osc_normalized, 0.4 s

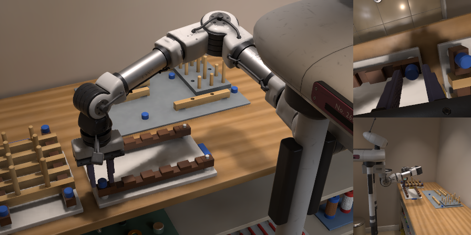R 496 415 71, 0 0 -100, 2 100 0, 33. Base. Camera -380 593 855, 76 -32 -57, -39 -92 0

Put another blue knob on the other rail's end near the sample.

[0.220, -0.159, 0.135, 0.000, 0.000, 0.000, 0.28, 0.000, 0.000, 0.000]
